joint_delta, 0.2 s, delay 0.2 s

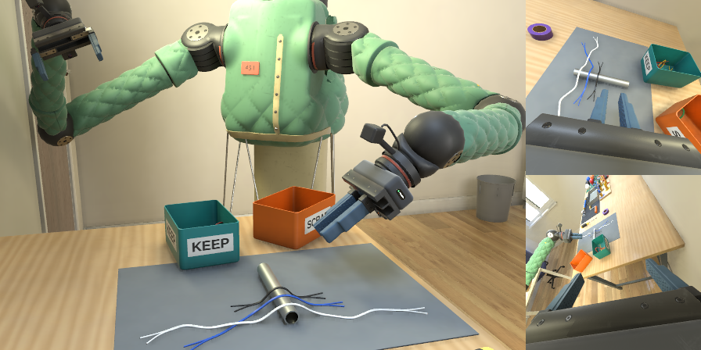R joints 48 44 -22 119 -104 76 23, 769 -208 306, 52 65 -55, 58 -74 -33, 110. L joints 60 54 -55 78 -73 54 -47, 969 404 83, 46 -65 -60, -81 -58 1, 20. Torso joints 587. Camera 1665 565 352, -91 -34 -25, -35 94 0

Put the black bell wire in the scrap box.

L482464536409557511391500
